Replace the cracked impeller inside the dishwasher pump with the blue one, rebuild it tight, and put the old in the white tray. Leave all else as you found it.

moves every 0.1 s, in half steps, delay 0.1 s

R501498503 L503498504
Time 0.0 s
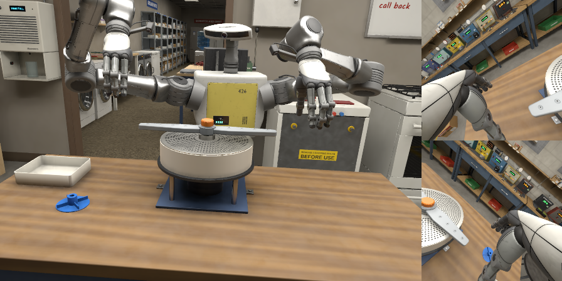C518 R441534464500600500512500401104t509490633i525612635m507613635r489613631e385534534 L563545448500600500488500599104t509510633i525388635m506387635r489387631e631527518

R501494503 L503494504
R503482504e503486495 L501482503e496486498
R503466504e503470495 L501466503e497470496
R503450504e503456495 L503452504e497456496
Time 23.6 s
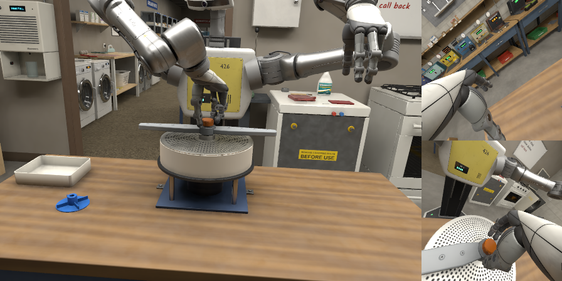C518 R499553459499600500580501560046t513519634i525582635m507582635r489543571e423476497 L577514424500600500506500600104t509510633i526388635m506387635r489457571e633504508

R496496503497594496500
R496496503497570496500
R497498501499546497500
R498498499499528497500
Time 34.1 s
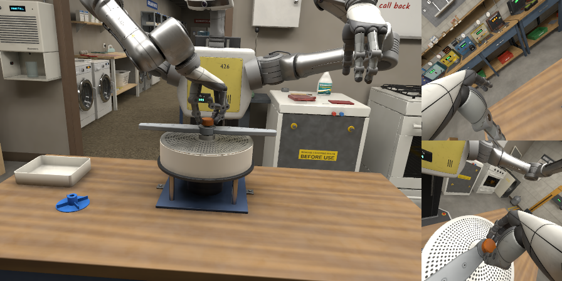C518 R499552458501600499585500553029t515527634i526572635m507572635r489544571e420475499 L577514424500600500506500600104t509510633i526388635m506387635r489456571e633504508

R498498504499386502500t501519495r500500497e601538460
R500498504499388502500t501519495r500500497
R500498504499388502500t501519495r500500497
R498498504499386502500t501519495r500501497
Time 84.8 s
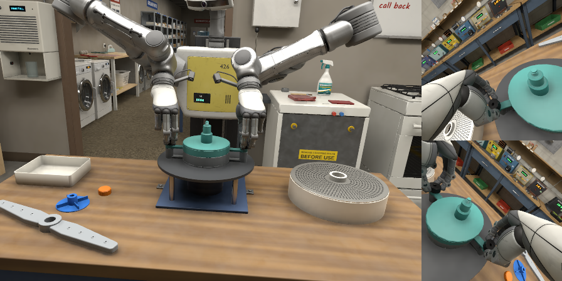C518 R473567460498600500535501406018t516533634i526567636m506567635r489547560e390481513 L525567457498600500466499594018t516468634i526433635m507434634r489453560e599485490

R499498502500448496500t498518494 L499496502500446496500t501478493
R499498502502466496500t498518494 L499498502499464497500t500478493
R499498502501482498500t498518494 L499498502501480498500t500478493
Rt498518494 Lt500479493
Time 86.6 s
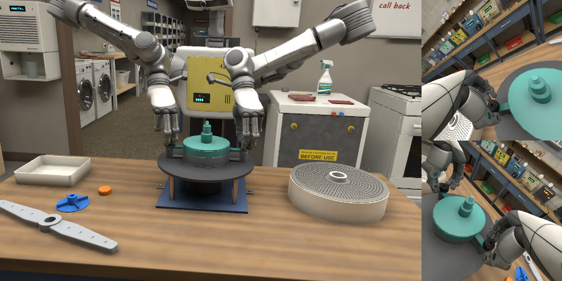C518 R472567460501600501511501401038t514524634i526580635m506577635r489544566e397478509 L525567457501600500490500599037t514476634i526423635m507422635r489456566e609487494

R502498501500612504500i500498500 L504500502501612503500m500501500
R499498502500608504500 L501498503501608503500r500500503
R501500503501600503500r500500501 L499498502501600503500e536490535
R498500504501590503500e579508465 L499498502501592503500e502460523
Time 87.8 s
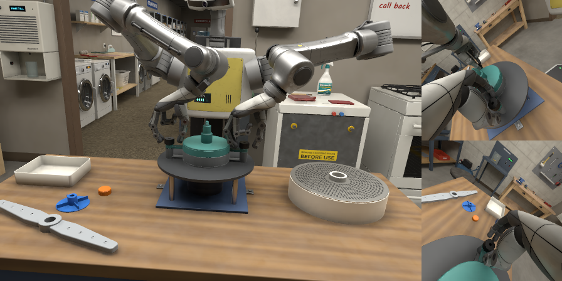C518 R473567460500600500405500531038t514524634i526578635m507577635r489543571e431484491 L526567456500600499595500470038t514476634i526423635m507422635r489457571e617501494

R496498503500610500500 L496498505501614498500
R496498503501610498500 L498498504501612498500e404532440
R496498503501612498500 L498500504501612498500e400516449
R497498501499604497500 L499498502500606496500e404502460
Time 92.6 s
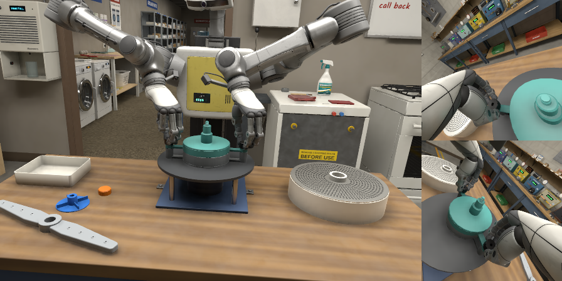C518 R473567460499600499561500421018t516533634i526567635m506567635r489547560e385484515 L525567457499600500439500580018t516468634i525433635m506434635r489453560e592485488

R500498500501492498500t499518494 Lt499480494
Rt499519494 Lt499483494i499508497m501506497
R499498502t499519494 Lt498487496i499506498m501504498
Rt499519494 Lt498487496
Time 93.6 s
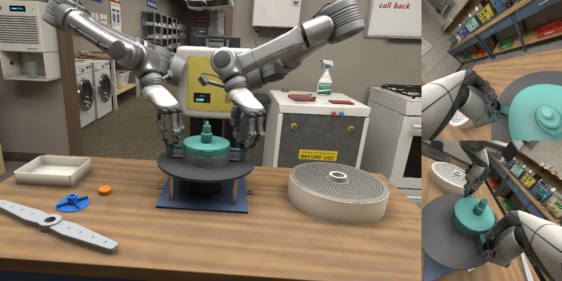C518 R473567460500600499564500423022t515531634i526569636m506569636r489547560e385484516 L525567457500600500436500577022t515470634i526431635m506432635r489453560e592484487

R501500503502540501500t499496500i500504500m500504500 L502498501500542500500t499504500i500496500m500496500
R503500504502564501500t499492500i499509500m500509500r500498505e537482478 L502498501500564500500t499508500i500492500m500490500r500502505
R503498504499584502500t499494500i499510499r500497507 L503500504499582502500t499506500i500493500m500490500e579520529
R504496502499598502500i499505499r500497507 L503500504501596503500t500503500m500495500r500501506
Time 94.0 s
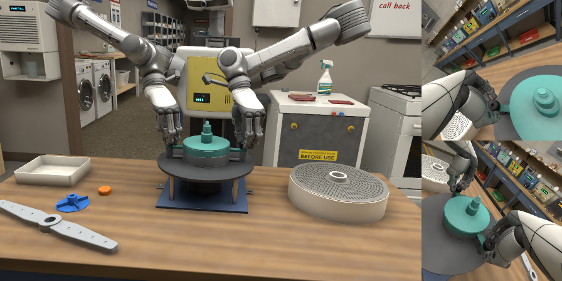C518 R472567460500600501534501406033t515526634i526575636m506575636r489546563e392480512 L525567456501600500466500594034t514475634i526425635m506425635r489455563e603487491

R504496502499606502500i500501500m501501500r500499506 L503498504501606503500r500501506
R504498502501612503500r500499504 L504498502501612503500r500501505e594526554
R502500501500612504500r500500503 L502500501499612502500r500501504
R501500503500604504500i500499500 L501498503501604503500
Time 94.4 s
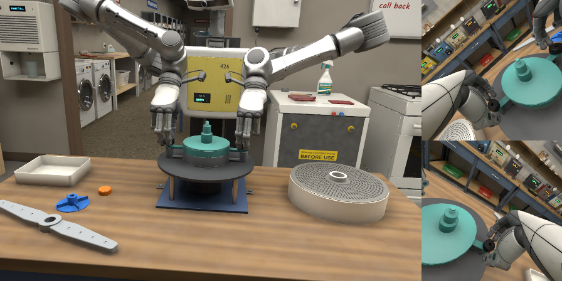C518 R473567460501600501460501408038t514524634i526578635m507578636r489543570e410476502 L525567457501600501540499592038t514477634i526423635m506422635r489456570e620491501

R498498504501592503500 L499498502501594503500e517474528
R498498504501584503500e573504473 L499496502501586503500
R498500504501578503500 L498494499501576503500
R500500504502574501500 L498494499501570503500e491508487
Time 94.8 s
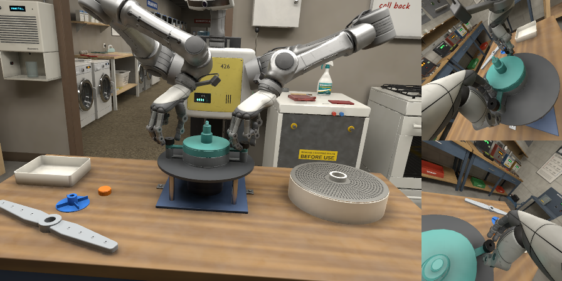C518 R473567460500600500413500451037t514524634i526578635m507578636r489544571e425476497 L526567457501600500588499548038t514477634i526423635m506422635r489456571e621484505

R499500502502574501500 L496496500499572502500e506564470
R500500500502584501500 L499500502500586500500
R500500500500598500500e527534477 L498500504502600501500
R499500502500606500500 L496496505502608501500
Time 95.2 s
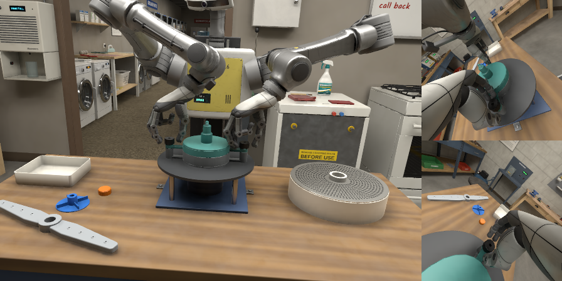C518 R473567460500600500400500507037t514524634i526578635m507578636r489544571e431482492 L526567456500600499600500494038t514477634i526423635m506422635r489456571e620497498

R496500503500608500500 L496496505503612499500
R496498503501610498500 L496498505501614498500e417550433
R496498503501612498500 L496500503501614498500
R496498503501610498500e462532495 L497498501501612498500e400526445
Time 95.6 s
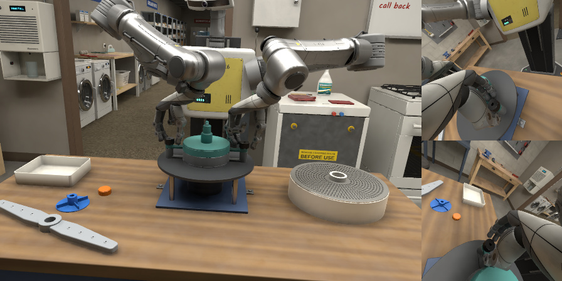C518 R473567460500600500434500575037t514524634i526578635m507578636r489544571e429489489 L525567457499600499566500425038t514477634i526423635m506422635r489456571e606507486

R496500503501608498500 L499498502502610496500e401508456
R496498503501590498500 L500498504500592496500
R496498503501570498500 L500498504498570495500e439500479
R499498502498546499500 L501498503500546496500
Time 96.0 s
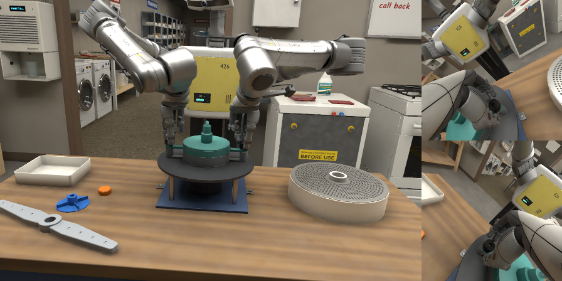C518 R473567460500600501498499600037t514524634i526578635m507578636r489544571e419493491 L525567457498600501503501400038t514477634i526423635m506422635r489456571e592508480

R501498503498528499500 L502498501499528497500
L502498501499514497500
L502500501
hold
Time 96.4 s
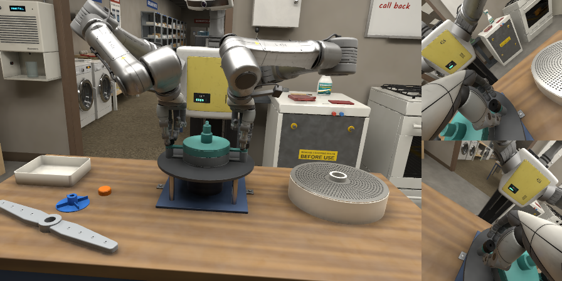C518 R473567460500600500515500599037t514524634i526578635m507578636r489544571e416493492 L525567457500600501484501401038t514477634i526423635m506422635r489456571e588509479

hold
Rt500501500i500498500m500497499 Lt500499500i500501500m501501500
Rt501504500i500495500m500494499 L501498503500498500500t501495500i500505500m501505500
R501500503500498500500m500494500
Rt501504500i500495500m500495500 L501498503499498502500i500505500m500505500
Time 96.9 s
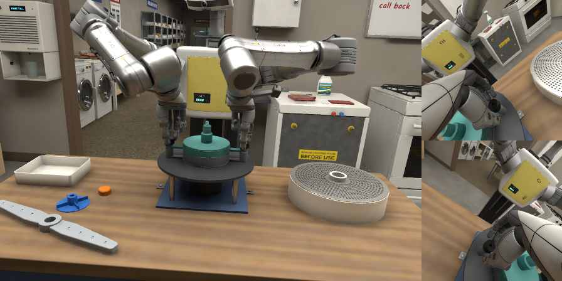C518 R473567460500600500515500599032t515526634i526575635m507574635r489544571e416493491 L525567457500600501485501401033t515474634i526425635m507425635r489456571e588509479

R501498503500498500500t500503500i500495500m500495500 L501498503499498502500t501497500i500505500m500505500
R501498503500498500500t500503500i500495500m500495500 L501498503500496500500t501497500i500505500m500505500
R501498503500494500500t500503500i500495500m500495500 L499500502500494500500t501497500i500505500m500505500
R499498502500490500500t501504500i500495500m499500500 L499500502500490500500t501496500i500505500m500505500
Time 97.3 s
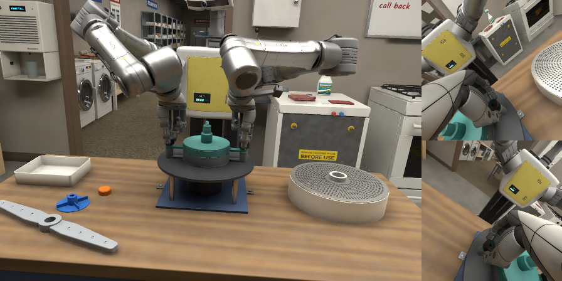C518 R473567460500600500513500599023t515529634i526569635m507568636r489544571e417493491 L525567457500600500487500401023t515470634i526431635m507431635r489456571e589509479

R499498502500478500500t500503499i500498499m500498499 L501498503500478500500t500501500i500501500m500502500
R501498503500460500500t501511497i499495498m500494497r500500498 L501498503498460499500t500493498i499503498m499503498r500500499
R501500503498430499500t501515496i498493498m500491497r500500497 L502500501498430499500t501485496i499507498m499507497r500500497e545492517
R501498503498406499500t501515496i498493498r500500497e559486489 L502500501500406500500t502478493i498510496m499510495
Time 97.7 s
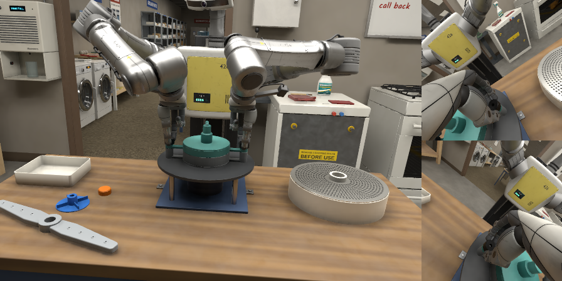C518 R473567460501600500492500600020t515531634i526567635m507567635r489544570e422493490 L525567457501600500508500400020t515469634i526433635m507433635r489456571e595508481

R503498504499394502500t501516496i499492498m499491497r500500497 L501498503499394502500t502480494i498510497m500509496r500500497
R503498504499390502500t501518494i499491497m500491496r500500497 L501498503499390502500t502480494i498511497m500510496r500500497e585482545
R501498503499388502500t501519494m500491496r500500497 L501498503499390502500t501480494r500500497
R500498504499390502500t501519494r500500497 L501498503499390502500t501480494r500500497e574462558
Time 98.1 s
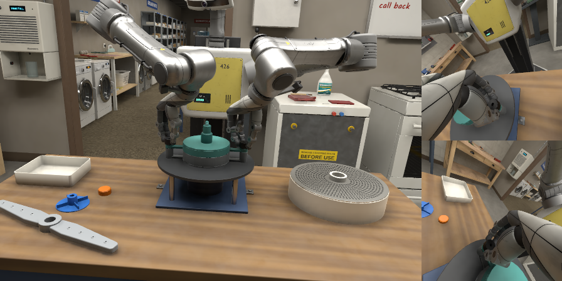C518 R473567460501600501433500574018t516532634i526567635m506567635r489544566e429489489 L525567456501600500567499426018t516468634i526433635m507433635r489456567e607505487

R500498504497390501500t501519494r500501497e507462517 L501498503499390502500t501480494r500499497
R500498504498392499500t501519494r500501497 L501500503497392501500t501480493r500499497
R498498504500406500500t501518494 L501500503497406501500t501481494i498511496r500499497
R498498504500420500500t501518494r500501498 L501498503497420501500t501481494e504432538
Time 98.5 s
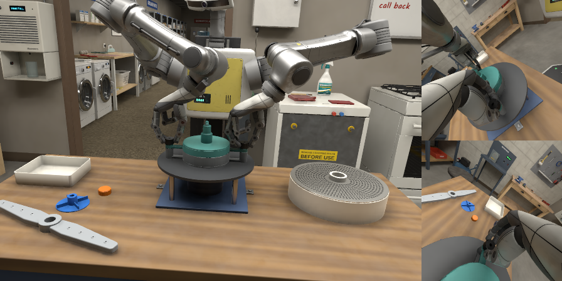C518 R473567460500600500400500497018t516532634i526567635m507567635r489545562e429480494 L525567456501600500600499503018t516467634i526433636m507433635r489455563e621491501

R498498504500430500500t501518494 L501500503499430502500t501481494r500499498
R500498504498430499500t501518494r500501499 L500500504500432500500t501481494e507488512
R500498504498428499500t501518494r500501499 L500500504498430499500t501481494r500498499
R500498504500424500500t501518494e453484524 L500500504498426499500t501481494
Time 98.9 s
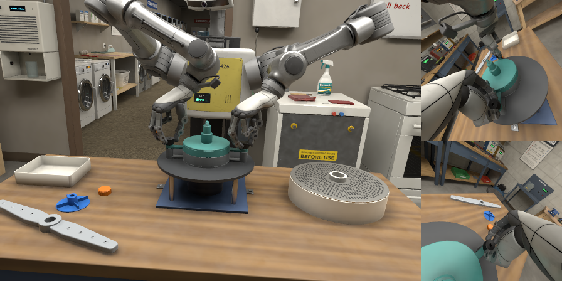C518 R473567460500600501411500454018t516532633i526567635m507567635r489546561e424477496 L525567456500600501589499546018t516467634i526433635m507433635r489454561e621485505

R498498504500414500500t500518495 L500500504497414501500t501481494
R498498504501402498500t500518495m499490496 L498500504498400499500t501481494
R498498504499392497500t500518495e399510544 L498498504498392499500t501481494
R498498504499390497500t500518494 L498498504499390497500t501481494e415484446
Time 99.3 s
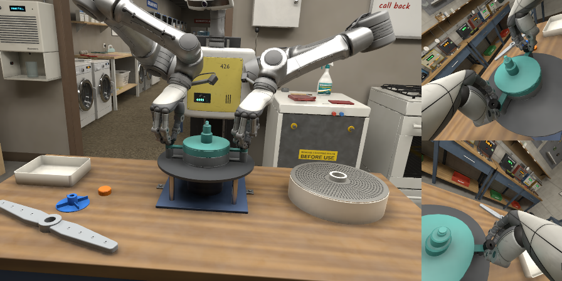C518 R473567460499600501453500412018t516532634i526567635m507567635r489546560e412475502 L526567457499600501547499588018t516467634i526433635m507433635r489453560e621490502

R497498505499390497500t500518494 L498498504499390497500t501481494
R498498504502394496500t500518494 L499498502497392496500t501481494e389472449
R498498504500408496500t500518494 L499498502498408495500t501481494
R498498504500426496500t500517495i498490497 L501498503500426496500t501480494
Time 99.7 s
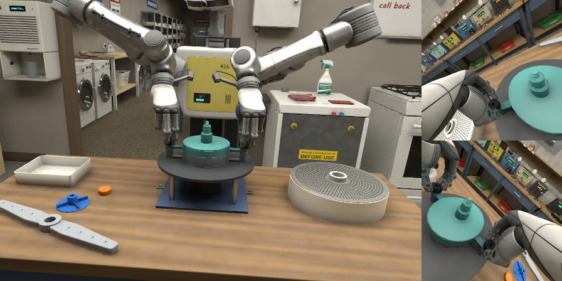C518 R473567460498600501536501407018t516533634i526567635m506567635r489546560e389481513 L525567457498600500464499593018t516468634i526433635m507433635r489453560e599485490

R499498502499448497500t500517495e465532512 L501498503499448497500t501480493
R501498503499466497500t500517495 L501498503499466497500t501480493
R501498503499484497500t500517495 L501498503499484497500t501480494
R499498502501494498500t499517495 L501498503501494498500t500484495i498509497m499508497
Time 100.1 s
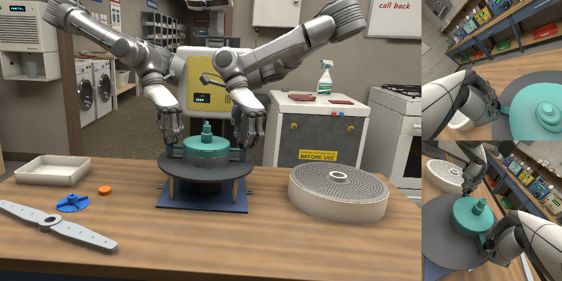C518 R473567460499600499564500423018t516533634i526567635m506567635r489546560e384485515 L525567457499600500437500577018t516468634i526433635m507433635r489453560e592484488

Rt499518494 Lt500484495
Rt499517494 Lt500487497i498508498m500507498
Rt499516495i498491497m500491496 Lt500488497i498507498m500506498
Rt499507498i499496498m500496498 Lt500494499i499503499m500503499
R499498502500502500500t500499500i501500500m500500501 Lt500500499i501500500m499500500
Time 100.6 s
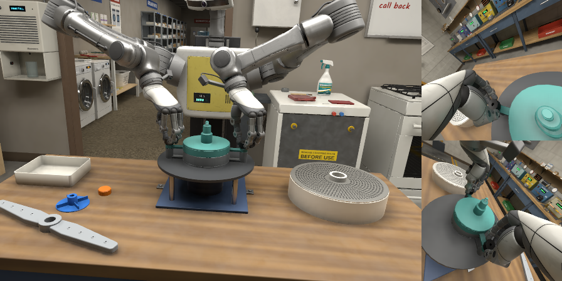C518 R473567460500600500566500425019t516533634i526567635m506567635r489546560e383486516 L525567457500600500435500576019t515468634i526433635m507433635r489453560e591484487

R499498502500504500500i500501500m500501500 L501498503500504500500m500499500
R499498502500506500500t500499500 L501498503500506500500t500501500i500499500
R501498503500514500500i499501500m500501499 L501500503500514500500m500499499
R501498503500526500500t500498500i500501500m500502500 L499500502500526500500t500502500i499498499m500498499
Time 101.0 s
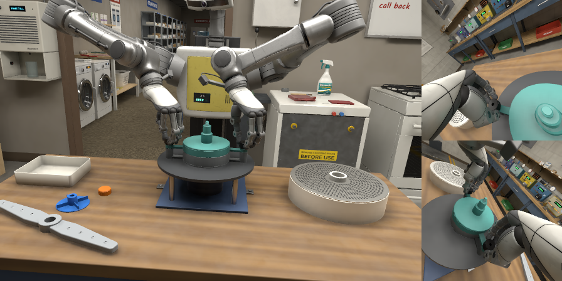C518 R473567460500600500563500423022t515531634i526569636m506569635r489546560e384486516 L525567457500600500437500578022t515470634i526431636m507432636r489453560e591484488

R502500505502550501500t499495500i500506500m500507500r500499502e531476486 L502498501500548500500t499505500i500493500m500493500r500501502e544508515
R503500504502574501500t499493500i500509499m500508500r500498505e544480473 L502498501499572502500t499507500i500491500m500490500r500502505
R504498502499592502500i499509499r500497507 L504498502499590502500t499505500i500493500m500493500r500501506
R504496500498602504500i500504500m501503500r500498507 L503498504501602503500m500497500r500501506e602530543
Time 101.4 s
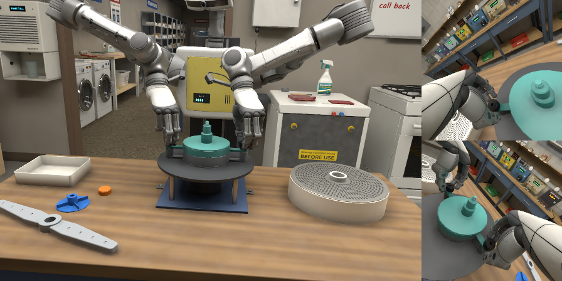C518 R472567460501600501519501402037t514525634i526578635m506577635r489544565e392480511 L525567457501600500480500598037t514476634i526423635m507422635r489455565e604487492

R504496502498610504500i500500501r500499506 L504500502501610503500r500501505
R504498502499612502500 L504498502501614503500r500502504e589522554
R501498503501608503500r500500502 L502498501499610502500r500501503
R499498502501598503500r500500501 L499496502500598504500e535488537
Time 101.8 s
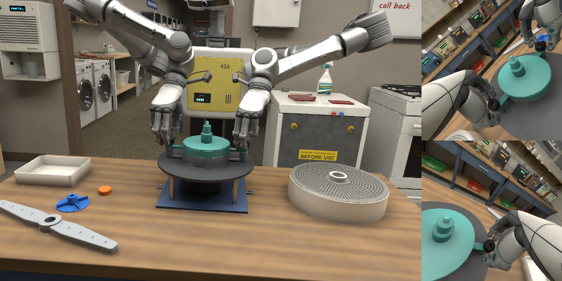C518 R473567460501600500453500412038t514524634i526578636m507578635r489543570e407477503 L526567457501600501547499588038t514477634i526422635m507422635r489456570e618490500

R498500504501590503500e585500468 L499498502501590503500r500500501e504462524
R498500504501582503500 L500496500501582503500
R500498504501576503500 L498494499499574502500e482480496
R498500504502572501500 L496494498499568502500e497534479
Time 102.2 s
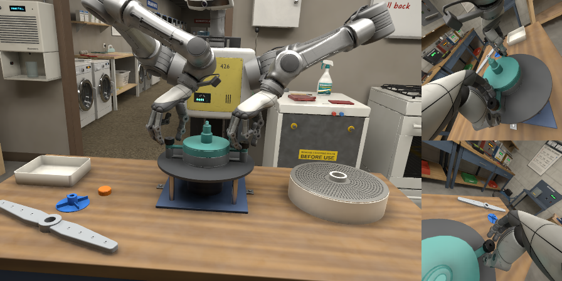C518 R473567460500600500408500462038t514524634i526578636m507578635r489543571e425478496 L526567456501600500592499538038t514477634i526422635m507422635r489456571e621484505

R499500502502578501500 L497498501500576500500e505580462
R500500500502590501500 L498498504502592501500
R499500502502600501500e529528481 L497498505502604501500
R497500501500606500500 L496498505502612501500
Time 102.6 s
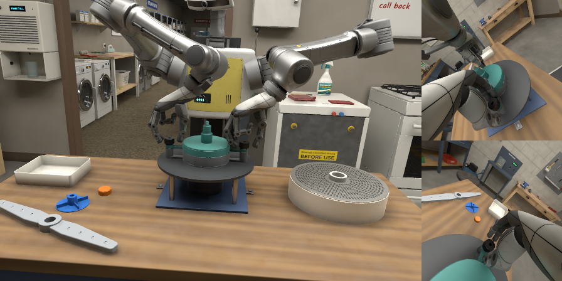C518 R473567460500600501403499524038t514524634i526578636m507578635r489543571e431483492 L526567456500600499598500478038t514477634i526422635m507422635r489456571e619499497

R496498503500610500500e501534485 L496498505503614499500e422554431
R496500503501612498500 L496498503501614498500
R497498501501610498500 L496498503501612498500e405528443
R496500503501610498500 L498498504500612496500e400518449
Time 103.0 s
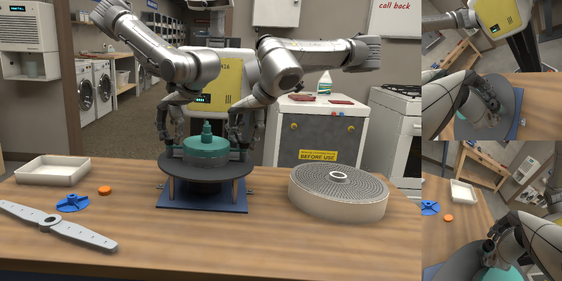C518 R473567460500600500448500586038t514524634i526578636m507578635r489543571e428489489 L525567457498600500552501415038t514477634i526422635m507422635r489456571e604507485

R496498503500602500500 L499496502500604496500e406502461
R496498503500582500500 L499498502500584496500
R498498504499558497500 L501498503500560496500
R501500503499538497500 L504500502499538497500
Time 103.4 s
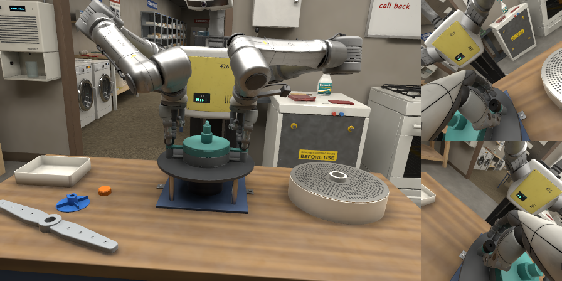C518 R473567460500600500506500600038t514524634i526578636m507578635r489543571e419492491 L525567457499600501494501400038t514477634i526422635m507422635r489456571e591508479

R501498503499522497500 L502498501499520497500
L502498501499508497500
hold
R499500502500500500500
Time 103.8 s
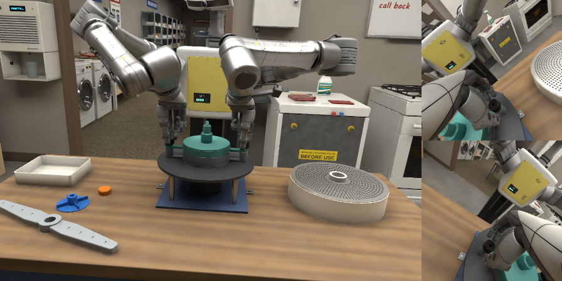C518 R473567460501600500516500599038t514524634i526578636m507578635r489543571e416493492 L525567457500600500485500401038t514477634i526422635m507422635r489456571e589509479

hold
R501498503t500502501i500495500m500497500 Lt500498500i500502500m500503500
R501498503500498500500t501504501i500493500m500495500 L501500503t501496500i500504500m500505500
Rm500495500
R501498503500498500500t501505500i500493500m500495500 L501500503500498500500t501497500i500504500m500505500
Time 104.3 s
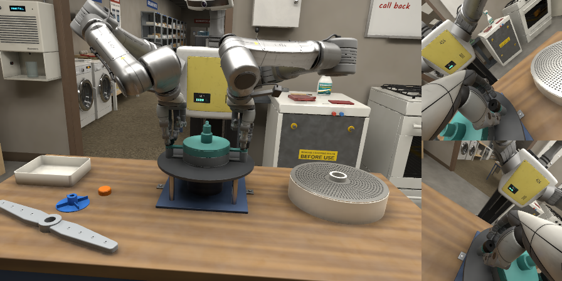C518 R473567460500600500515500599030t515527635i526572636m507574635r489543571e416493491 L525567457500600500485500401031t515473634i526425635m507426635r489456571e588509479

Rt501505500i500493500m500495500 Lt500497500i500504500m500505500
R499498502500498500500t501505500i500493500m500495500 L501498503500498500500i500504500m500505500
R499498502500496500500t501505500i500498499m500495500 L501498503500496500500t500497500i500504500m500505500
R499500502498492499500t500500499m500495500 L499498502500494500500t500497500i500504500m500505500
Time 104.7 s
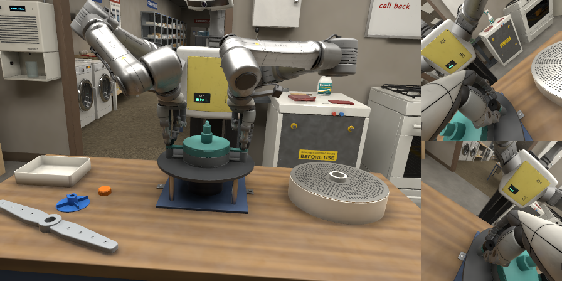C518 R473567460500600501513499599021t515530635i526567636m507568636r489543571e416493491 L525567457500600501487501401024t515471634i526430635m507432635r489456571e589509479

R501500503498484499500t501508498i499493498m500497499 L499498502500486500500t500501500i500504500m501500500
R501498503500472500500t501516496i498489498m499494497r500500497 L499498502498470499500i500504500m500499499e513492506
R501498503499450502500t502519495i498488497m499494496e544496488 L502498501497448501500t500497500i499500500m500503499
R501498503499420502500t501517495i498490497r500500497 L502498501499420502500t501489498i499504499m499507498r500500498
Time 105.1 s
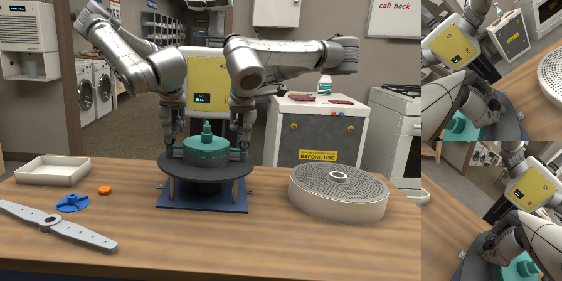C518 R473567460501600500493500600019t515531634i526566636m506567635r489543569e420492490 L525567457501600500508500400023t515471634i526433636m507432635r489456571e593507480

R501498503499400502500t502518494i498489496m500494497r500500497 L503498504499400502500t502482496i498507498m499510497r500500497
R501500503500392500500t502520494i498489496r500500497e554480495 L501498503500392500500t502479493i498510496m499512495r500500497e583486540
R501498503500390500500t502521493i498487495m500492497r500500497 L501498503499390502500t502480494r500500497
R500498504497388501500t502522493r500501497 L501498503499388502500t502480494i499510497m500512496r500500497e579464556
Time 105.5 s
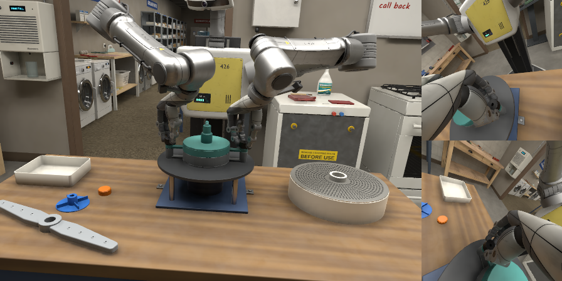C518 R473567460501600501428500569018t515532634i526566636m506567634r489543565e430487490 L525567456501600500572499431018t516468634i525433635m506434635r489456568e609504488

R500498504497388501500t502522493r500501497 L501498503499388502500t501480494r500500497
R500498504500390500500t502522493i497487496r500501497e503464517 L501498503499390502500t501480493m500512495r500500497e555444560
R498498504500398500500t502522493r500501498 L501500503497398501500t501481494r500499497
R500498504500414500500t501522493r500501498 L501500503497414501500t501481494r500499497
